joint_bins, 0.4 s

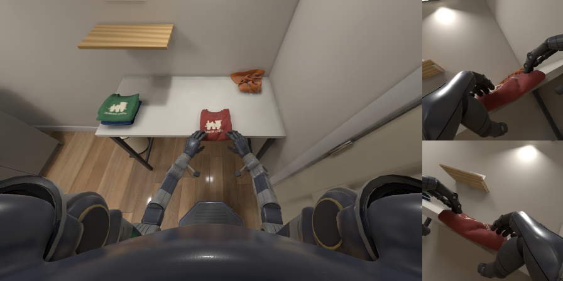R joints 19 -3 -11 59 127 -51 -130, 496 -99 2, 66 51 -55, 55 18 82, 70, tips 15 5 124, 21 89 126, 4 89 125, -13 90 122, -28 91 108. L joints 8 -3 -15 59 144 -43 -142, 496 39 2, 66 -51 -55, -54 18 -82, 69, tips 15 -4 124, 21 -89 126, 4 -89 126, -12 -90 122, -28 -91 108. Torso joints 631. Base. Head 0 60. Camera 99 0 695, 50 0 -87, 0 -100 0

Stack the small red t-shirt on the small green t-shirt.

126 136 126 119 133 129 125 185 128 128 128 128 128 128 128 128 128 128 128 128 128 128 128 127 136 126 119 133 128 126 183 128 128 128 128 128 128 128 128 128 128 128 128 128 128 128 128 128 128 128 128 128
